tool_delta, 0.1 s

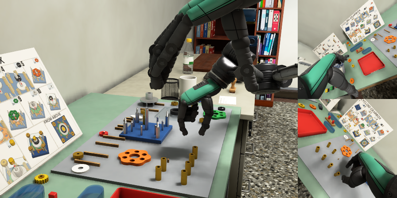R 117 326 821, -1 100 0, -100 -1 -3, 15, tips 15 26 124, 15 68 125, 6 43 74, -10 40 66, -22 39 59. L 74 101 434, 0 100 0, 98 0 -22, 96, tips 15 12 123, 21 -106 124, 4 -106 125, -13 -107 122, -28 -104 102. Base. Camera 408, 0 28 96, 100 -1 0

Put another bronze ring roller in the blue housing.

R508494513500500500501t500500500i499500500m500500500r500500500l500500500 L500500500 B500500500
